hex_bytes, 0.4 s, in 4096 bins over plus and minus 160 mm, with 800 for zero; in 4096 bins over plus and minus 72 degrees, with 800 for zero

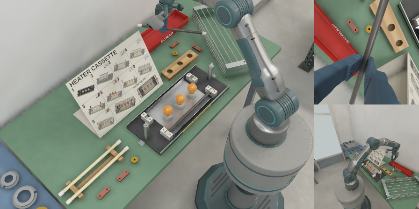R 9 1162 1272, -9 100 2, -10 1 -99, 12. Base. Camera 1347, -1 82 58, 100 2 0

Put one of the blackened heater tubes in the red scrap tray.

71244785F80E7DA3E4FAA800800800
